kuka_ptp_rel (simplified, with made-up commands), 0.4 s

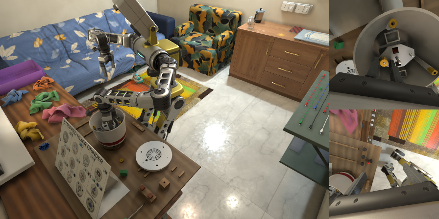R joints 98 40 -74 129 -72 102 -44, 300 -121 289, 0 0 -100, -71 -70 0, 102. L joints 94 55 -97 103 -88 86 -152, 445 257 173, 0 -1 -100, -32 -95 1, 28. Torso joints 397. Base. Camera 546 1040 927, -37 -65 -67, -86 52 -3

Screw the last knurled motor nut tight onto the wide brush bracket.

R: PTP_REL {A1 0.01, A2 -0.05, A3 -0.02, A4 -0.04, A5 0.00, A6 0.01, A7 0.01}
L: PTP_REL {A1 3.29, A2 0.91, A3 2.20, A4 -0.49, A5 2.56, A6 4.35, A7 5.54}
